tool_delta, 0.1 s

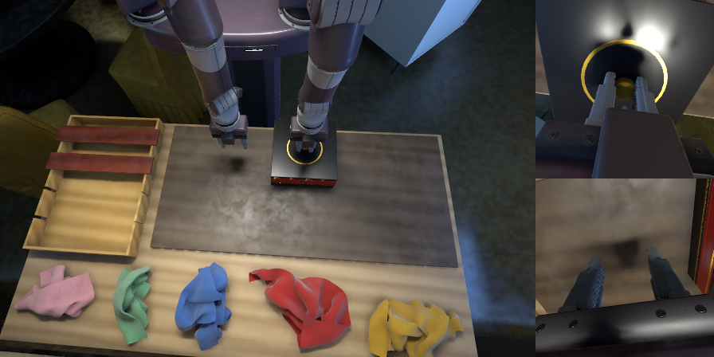R -125 738 383, 0 100 1, 100 0 -7, 55. L 87 739 369, 0 100 -1, -100 0 7, 25. Base. Camera 1645, -3 94 34, 100 3 0

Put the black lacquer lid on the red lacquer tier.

R500500500 L500500501500500500475 B500500500
